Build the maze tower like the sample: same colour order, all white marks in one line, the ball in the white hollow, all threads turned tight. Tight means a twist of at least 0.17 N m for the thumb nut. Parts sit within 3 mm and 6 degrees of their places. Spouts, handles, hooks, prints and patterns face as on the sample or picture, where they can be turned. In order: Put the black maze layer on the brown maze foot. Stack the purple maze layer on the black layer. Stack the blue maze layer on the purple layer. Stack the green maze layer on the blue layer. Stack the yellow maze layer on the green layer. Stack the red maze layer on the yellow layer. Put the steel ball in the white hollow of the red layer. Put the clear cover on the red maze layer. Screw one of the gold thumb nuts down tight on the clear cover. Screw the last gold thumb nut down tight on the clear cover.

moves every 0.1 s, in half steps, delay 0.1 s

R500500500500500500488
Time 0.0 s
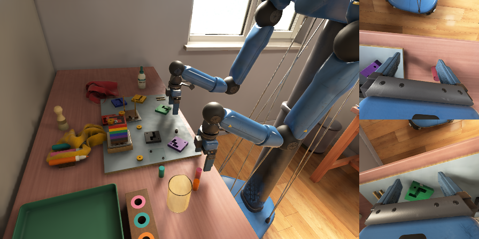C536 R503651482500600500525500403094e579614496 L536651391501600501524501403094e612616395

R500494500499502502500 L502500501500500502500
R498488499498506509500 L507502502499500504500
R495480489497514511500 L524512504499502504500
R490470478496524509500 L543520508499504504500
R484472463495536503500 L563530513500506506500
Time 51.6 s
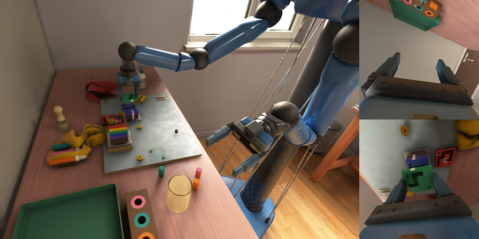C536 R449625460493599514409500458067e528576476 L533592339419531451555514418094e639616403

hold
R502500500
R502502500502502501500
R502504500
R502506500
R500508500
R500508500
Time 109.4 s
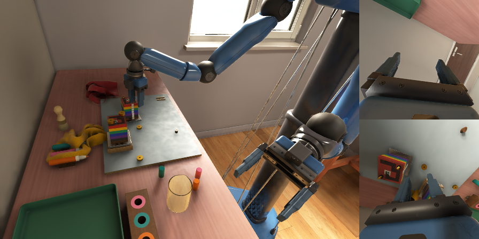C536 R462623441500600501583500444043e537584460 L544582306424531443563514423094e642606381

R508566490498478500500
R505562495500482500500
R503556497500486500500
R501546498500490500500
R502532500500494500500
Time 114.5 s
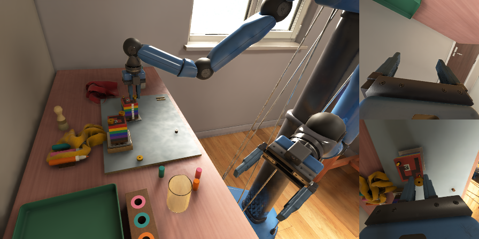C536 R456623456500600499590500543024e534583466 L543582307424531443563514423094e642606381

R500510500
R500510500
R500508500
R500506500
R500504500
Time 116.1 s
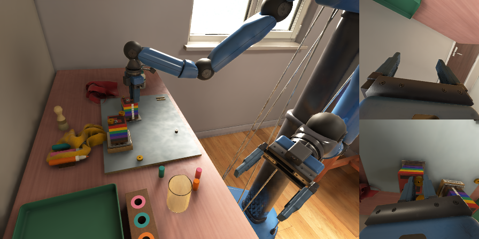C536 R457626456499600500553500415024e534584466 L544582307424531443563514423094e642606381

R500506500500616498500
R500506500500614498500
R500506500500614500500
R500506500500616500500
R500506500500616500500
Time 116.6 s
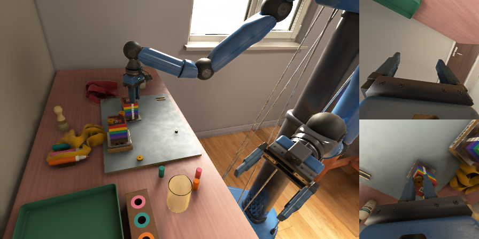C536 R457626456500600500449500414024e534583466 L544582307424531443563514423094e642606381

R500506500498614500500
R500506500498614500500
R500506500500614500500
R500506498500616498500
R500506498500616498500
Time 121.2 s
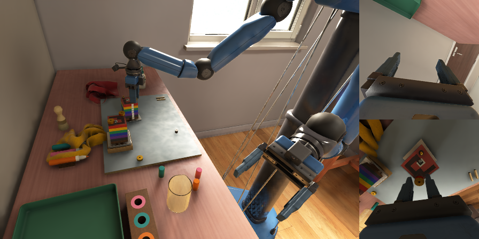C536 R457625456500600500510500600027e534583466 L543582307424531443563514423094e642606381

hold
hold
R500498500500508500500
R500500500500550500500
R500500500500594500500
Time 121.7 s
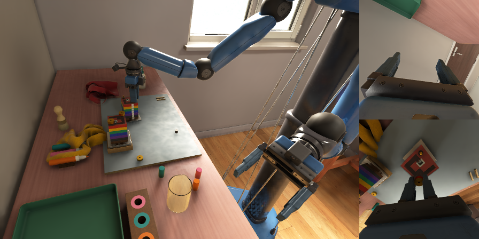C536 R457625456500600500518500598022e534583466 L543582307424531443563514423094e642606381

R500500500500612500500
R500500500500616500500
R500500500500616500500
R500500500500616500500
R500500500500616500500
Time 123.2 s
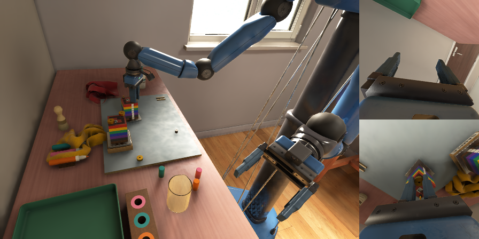C536 R457626456500600500465500406022e534583466 L544582306424531443563514423094e642606381

R498500500500616500500
R498500500500616500500
R499500502498616500500
R499500502498618500500
R500500502500618500500
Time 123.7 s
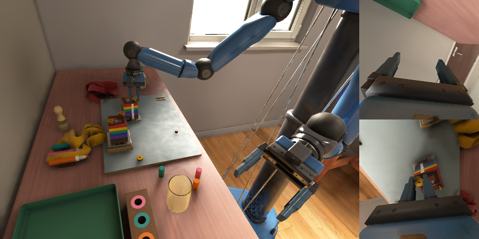C536 R457626456500600500400500491022e534583466 L544582306424531443563514423094e642606381

R500500500500616500500
R500500500500616500500
R500500502500616500500
R500500502500608500511
R500500502500566500500
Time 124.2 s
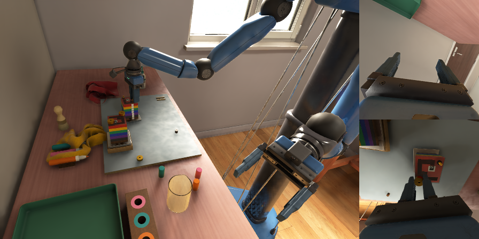C536 R456626456500600500448500585022e534583466 L543582306424531443563514423094e642606381

R500500502500522500500
hold
hold
hold
hold
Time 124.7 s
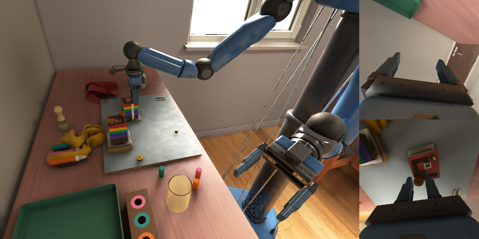C536 R456626457500600500466500594033e534583466 L543582307424531443563514423094e642606381

hold
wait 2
R500496500500450500500
R500496500500400500500
R500498500500386500500
R500498500500384500500
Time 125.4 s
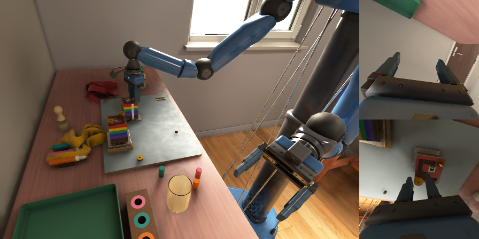C536 R456625456500600500426500567033e534583466 L543582307424531443563514423094e642606381

R500498500498384500500
R500500500498384500500
R502500500500382500500
R502500500500384500500
R500500500500384500500
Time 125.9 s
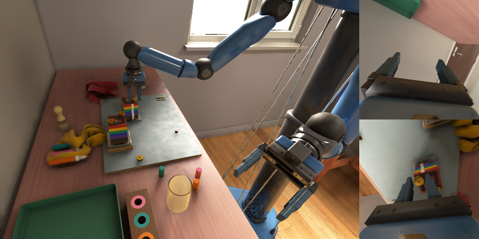C536 R457625456500600500407500462033e534583466 L543582307424531443563514423094e642606381

R500500500500382502500
R500498500500384502500
R500498500500384500500
R500498500500384500500
R500500500500384500500
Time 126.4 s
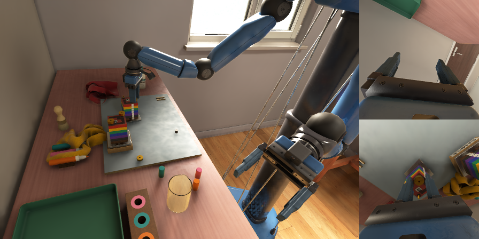C536 R456625456500600500494500400033e534583466 L543582307424531443563514423094e642606381

R500500500500384500500
R500500500500382500500
R502500501500384502500
R502498501500384502500
R500498500500384500500
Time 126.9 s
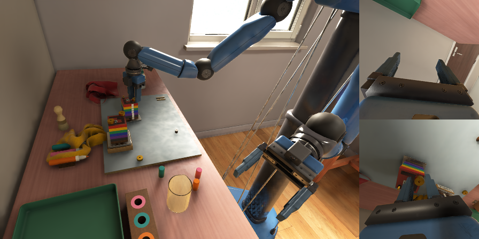C536 R457625456500600500587500451033e534583466 L543582307424531443563514423094e642606381

R500500500500384500500
R500500500500384502500
R500500500500384502500
R500500500500382500500
R500500500500382500500
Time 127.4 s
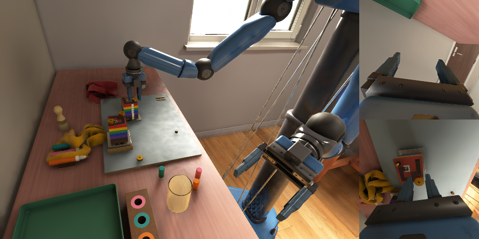C536 R456625456500600500582500558033e534583466 L543582307424531443563514423094e642606381

R500498500500384500500
R500498500500392502500
R500500500500434502500
R502500500500478500500
hold
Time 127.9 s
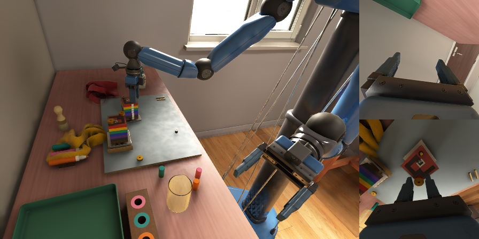C536 R456625456500600500510500599033e534583466 L543582307424531443563514423094e642606381

R500498500500500500500
R500500500500500500467
R500500500
hold
hold
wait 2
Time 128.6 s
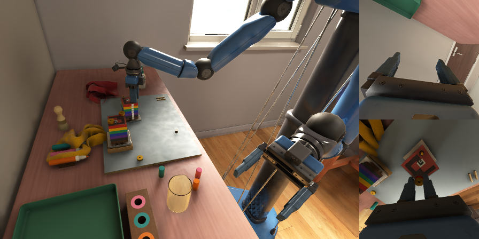C536 R456625456500600500509500600024e534583466 L543582307424531443563514423094e642606381

R500500502500508500500
R500512502500550500500
R500522500500594500500
R500524500500614500500
R500524500500618498500
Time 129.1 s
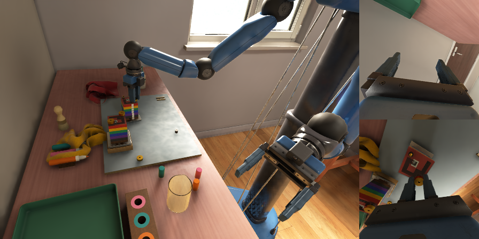C536 R456625456499600500555501584024e534583466 L544581306424531443563514423094e642606381

R500524500499618496500
R500524500499612496500
R500522500500584498500
R500520500500556498500
R500518500500542498500
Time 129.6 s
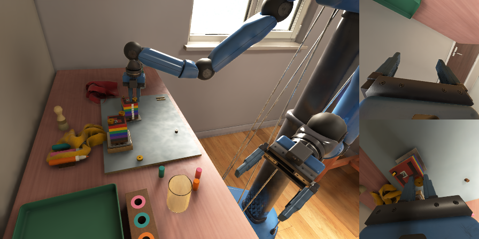C536 R457626456499600500600501504023e534583466 L544582307424531443563514423094e642606381

R500516500500538498500
R500516500500540498500
R500516500500540498500
R500516500500538498500
R500516500500538498500
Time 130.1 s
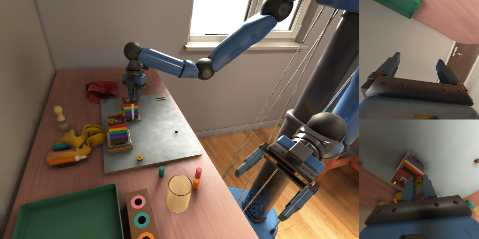C536 R457626456499600500595501467022e534583466 L544582306424531443563514423094e642606381

R500516500500540498500
R500516500500540498500
R498516500500540498500
R498516500500540498500
R498516500500538500500
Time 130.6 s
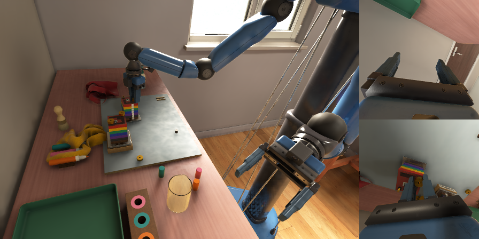C536 R457627456500600500576500435022e534583466 L544582306424531443563514423094e642606381

R498516500500538500500
R498516500500540498500
R498516500500540498500
R498516500500540500500
R498514500500544500500
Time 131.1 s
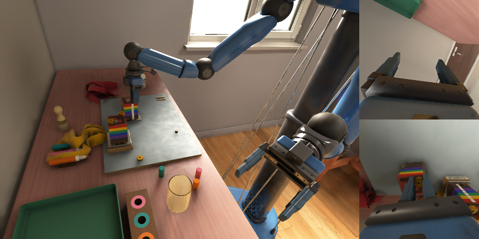C536 R457627456500600500547500412022e534583466 L544582306424531443563514423094e642606381

R498514500500572498500
R498514500500602498500
R498514500500614498500
R498514500500616498500
R498514500498618500500
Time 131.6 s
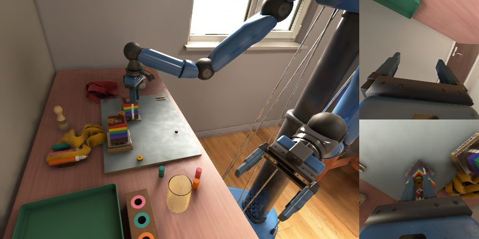C536 R457627456500600500465500406022e534583466 L544582306424531443563514423094e642606381

R498514500498618500500
R499514502500618498500
R499514502500612498500
R499514502500584498500
R499514502500556498500
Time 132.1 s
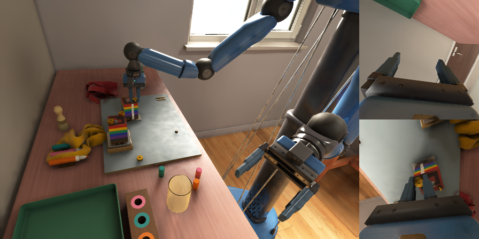C536 R457627456500600500401500485022e534583466 L544582306424531443563514423094e642606381

R500514502500542500500
R500514502500540500500
R500514502500540498500
R500514502500544498500
R500514502500572498500
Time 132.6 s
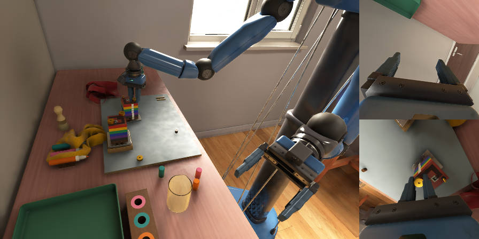C536 R457627456499600500404499526022e534583466 L544582306424531443563514423094e642606381

R500514502500602498500
R500514502500614498500
R500514502500610498511
R500510502500568498500
R500506502500524500500
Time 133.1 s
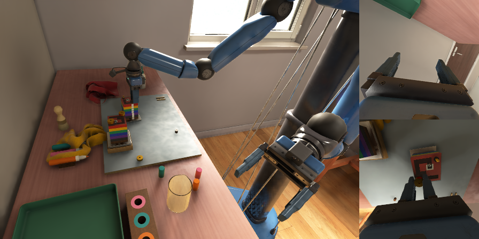C536 R456627456500600500462500592022e534583466 L544582306424531443563514423094e642606381

R500500502
R500494500
R500490500
R502490500
R502492500
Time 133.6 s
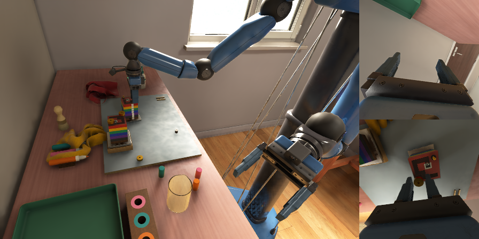C536 R456626456500600500466500594033e534584466 L543582307424531443563514423094e642606381

hold
hold
hold
R500502500500450500500
R500502500500400500500
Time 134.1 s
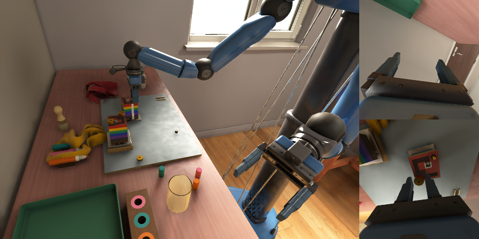C536 R456625456500600500461500592033e534583466 L543582307424531443563514423094e642606381

R500500500500384500500
R500500500500384500500
R500500500500384500500
R500500500500384500500
R500500500500384500500
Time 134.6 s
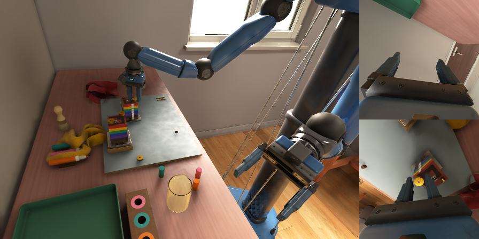C536 R456626456500600500400500506033e534583466 L543582307424531443563514423094e642606381

R500500500500382500500
R502500500500382500500
R502498501500384500500
R500498502500384500500
R500500500500384500500
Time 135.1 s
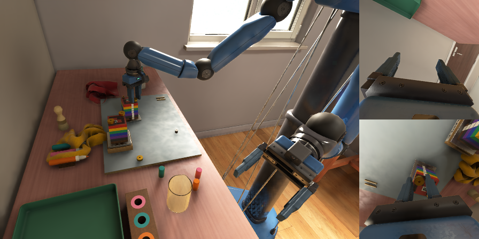C536 R457625456500600500452500413033e534583466 L543582307424531443563514423094e642606381

R500500500500384500500
R500500500500384500500
R500500500500384500500
R500500500500384500500
R500498500500384502500
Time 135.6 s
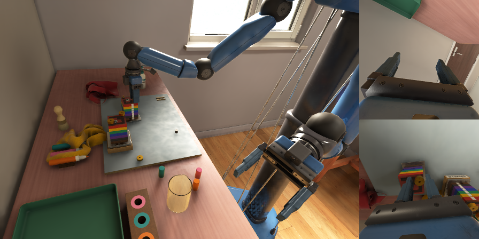C536 R456626456500600500557500418033e534583466 L543582307424531443563514423094e642606381

R500498500500382502500
R502500500500382500500
R502500500500384500500
R500500500500384500500
R500500500500384500500
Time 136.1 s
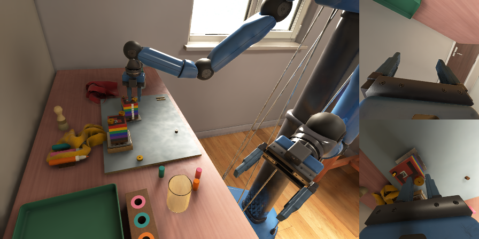C536 R457626456500600500599500517033e534583466 L543582307424531443563514423094e642606381

R500498500500384502500
R500500500500384502500
R500500500500384500500
R500498500500392500500
R500498500500432500500
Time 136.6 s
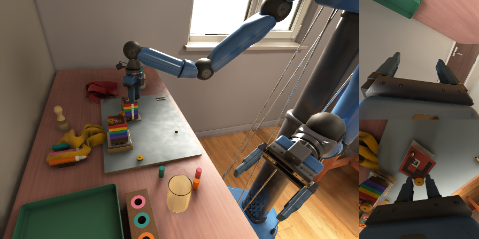C536 R456625456500600500529500596033e534583466 L543582307424531443563514423094e642606381

hold
hold
R500500502500500500500
hold
R502500500
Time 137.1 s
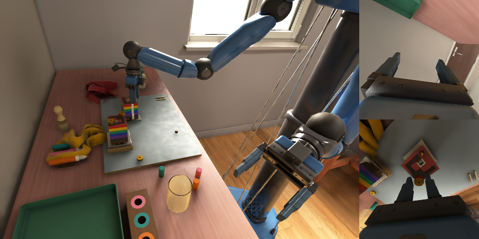C536 R456625456500600500509500600033e534583466 L543582307424531443563514423094e642606381

R502500500500500500467
hold
hold
hold
hold
hold
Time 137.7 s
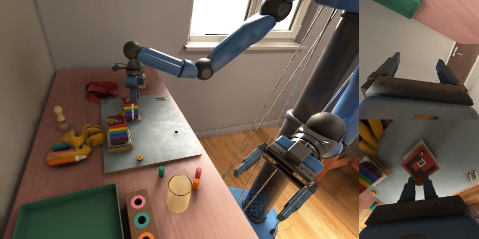C536 R457626456500600500509500600024e534583466 L543582306424531443563514423094e642606381

R500502500500508500500
R500512500500550500500
R500522500500590500500
R500524500500580500500
R500524500500554498500
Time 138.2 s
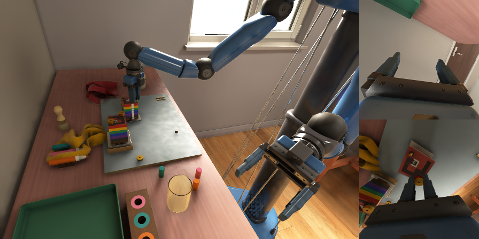C536 R457626456499600500550500586024e534583466 L544581307424531443563514423094e642606381

R500524500499542496500
R500524500500540498500
R500522500500540498500
R500518500500544498500
R500516500500572498500
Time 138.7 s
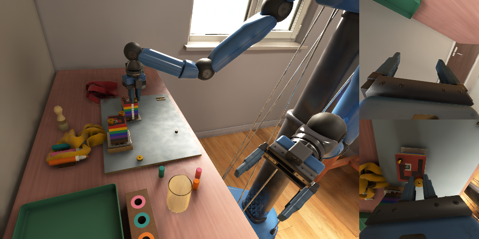C536 R457627456499600500581501559022e534583466 L544582307424531443563514423094e642606381

R500516500500602498500
R500516500500616498500
R500516500500612498500
R500516500500584498500
R500516500500556498500
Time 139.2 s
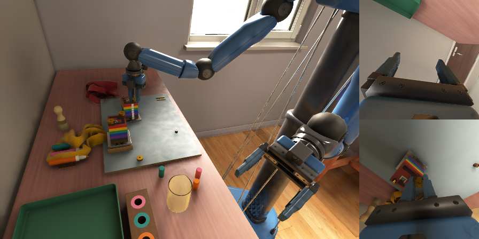C536 R457627456499600500596501470022e534583466 L544582307424531443563514423094e642606381

R498516500500542498500
R498516500500540498500
R498516500500540500500
R498516500500544500500
R498516500500572498500
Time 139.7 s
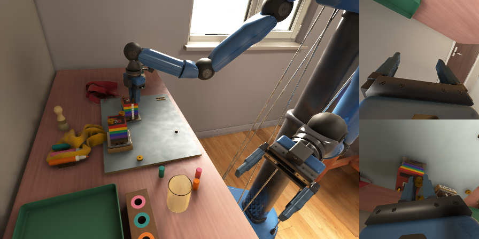C536 R457627456499600500576501435022e534583466 L544582306424531443563514423094e642606381

R498516500500602498500
R498516500500614500500
R498516500500618500500
R498514500500618498500
R498514500498618499500
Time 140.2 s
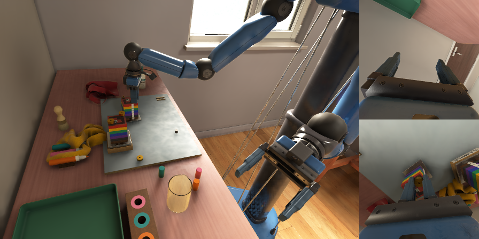C536 R457627456500600500487500401022e534583466 L544582306424531443563514423094e642606381

R498514500498618500500
R498514500500612500500
R498514500500586498500
R498514500500556498500
R498514500500542500500
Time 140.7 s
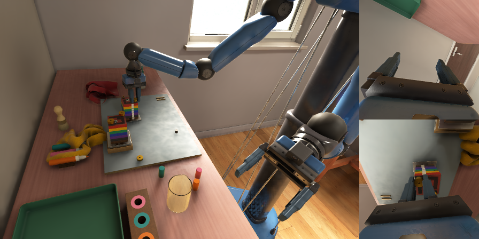C536 R457627456500600500412500453022e534583466 L544581306424531443563514423094e642606381

R498514500500540500500
R498514500500540498500
R498514500500544498500
R499514502500572500500
R499514502500596500500
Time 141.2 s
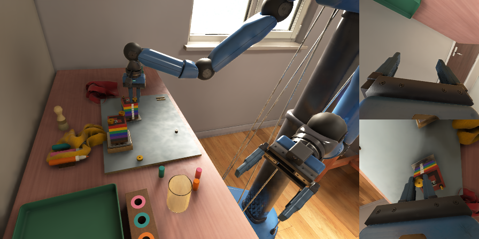C536 R457627456500600500400500494022e534583466 L544582306424531443563514423094e642606381

R498514500500582498500
R500514500500556498500
R500514500500542500500
R500514500500540500500
R500514500500540500500
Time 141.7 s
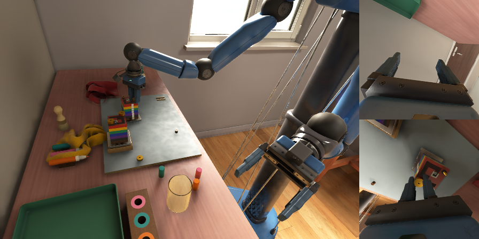C536 R457627456500600500415499553022e534583466 L544582307424531443563514423094e642606381

R500514502500544498500
R500514502500572498500
R500512500500594500511
R500502500500564500500
R500490500500524498500
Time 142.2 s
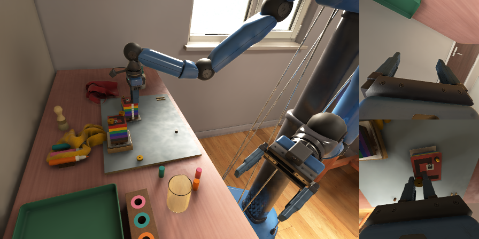C536 R457627456499600500461499592022e534584466 L544582306424531443563514423094e642606381

R500488500
hold
hold
hold
hold
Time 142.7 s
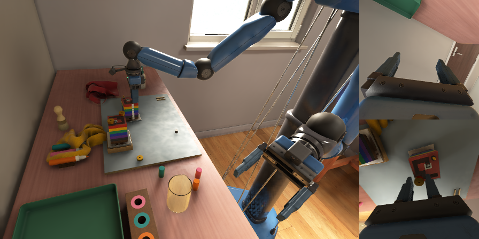C536 R457625456500600500466500594033e534583466 L544582306424531443563514423094e642606381

hold
hold
hold
R500498500500450500500
R502498500499400502500
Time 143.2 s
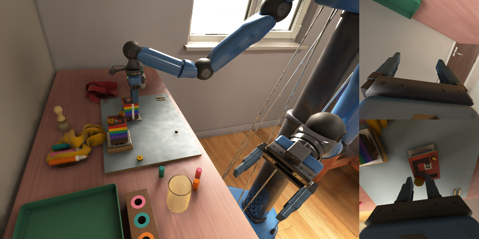C536 R456626456500600500461500592033e534583466 L543582307424531443563514423094e642606381

R502498501499384502500
R500500502500384500500
R500500500502384500500
R500500500500384500500
R500500500500384500500
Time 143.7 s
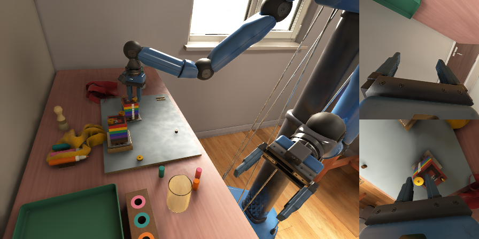C536 R457625456500600500400500506033e534583466 L543582307424531443563514423094e642606381

R500498500500382500500
R500498500500384500500
R500500500500384500500
R500500500500384500500
R500500500500384500500
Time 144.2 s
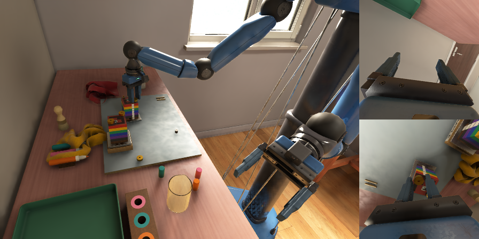C536 R456625456500600500451500413033e534583466 L543582307424531443563514423094e642606381

R500500500500382500500
R502500500500382500500
R502498500500384500500
R500498500500384500500
R500500500500384500500
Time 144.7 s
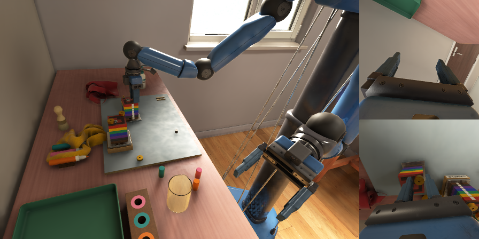C536 R457625456500600500558500418033e534583466 L543582307424531443563514423094e642606381

R500500500500384500500
R500500500500384500500
R500500500499382502500
R500500500499384502500
R500498502500384500500
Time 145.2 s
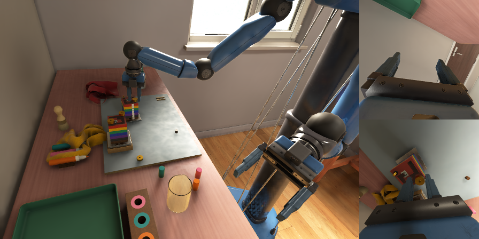C536 R456626456500600499599500517033e534583466 L543582307424531443563514423094e642606381

R500498502502384500500
R500500500500384502500
R501500498500382500500
R502500500500390500500
R500500500500434500500
